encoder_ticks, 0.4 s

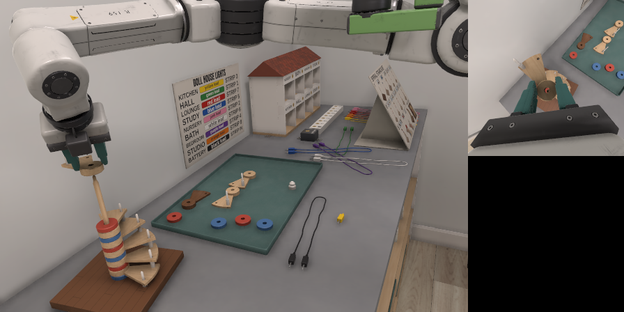R joints -8 100 -97 59 -113 98 103, 905 316 288, 47 -37 -80, -62 -78 0, 38. Torso joints 406. Base. Camera 351 672 509, 51 -77 -38, -85 -51 -10
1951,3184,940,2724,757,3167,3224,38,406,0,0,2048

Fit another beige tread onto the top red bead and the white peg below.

1949,3163,929,2726,747,3151,3239,30,406,0,0,2048
